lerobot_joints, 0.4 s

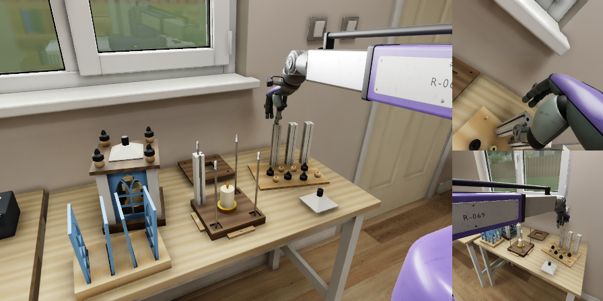R joints 8 83 203 3 -47 -4, 833 -91 207, -1 1 -100, 100 -10 -1, 41, tips 15 19 122, 24 75 123, 6 75 123, -9 31 78, -19 32 70. Torso joints 708. Base. Camera 20 427 550, 82 -35 -44, -38 -92 1
{"j1.pos": 8.3, "j2.pos": 83.4, "j3.pos": 202.7, "j4.pos": 2.7, "j5.pos": -46.9, "j6.pos": -3.7, "grip.pos": 44, "thumb_x.pos": 15.2, "thumb_y.pos": 19.5, "thumb_z.pos": 122.0, "index_x.pos": 23.8, "index_y.pos": 75.0, "index_z.pos": 122.7, "middle_x.pos": 6.5, "middle_y.pos": 75.5, "middle_z.pos": 122.9, "ring_x.pos": -8.5, "ring_y.pos": 31.2, "ring_z.pos": 78.0, "little_x.pos": -18.6, "little_y.pos": 32.0, "little_z.pos": 70.4, "t1.pos": 707.7, "forward.pos": 0.0, "left.pos": 0.0, "turn_left.pos": 0.0}

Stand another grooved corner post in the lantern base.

{"j1.pos": 9.3, "j2.pos": 82.4, "j3.pos": 210.6, "j4.pos": -1.8, "j5.pos": -45.4, "j6.pos": 3.4, "grip.pos": 44, "thumb_x.pos": 15.3, "thumb_y.pos": 19.6, "thumb_z.pos": 122.0, "index_x.pos": 23.8, "index_y.pos": 75.1, "index_z.pos": 122.7, "middle_x.pos": 6.5, "middle_y.pos": 75.7, "middle_z.pos": 122.9, "ring_x.pos": -8.3, "ring_y.pos": 30.6, "ring_z.pos": 77.4, "little_x.pos": -18.3, "little_y.pos": 32.2, "little_z.pos": 70.9, "t1.pos": 707.8, "forward.pos": 0.0, "left.pos": 0.1, "turn_left.pos": 0.0}
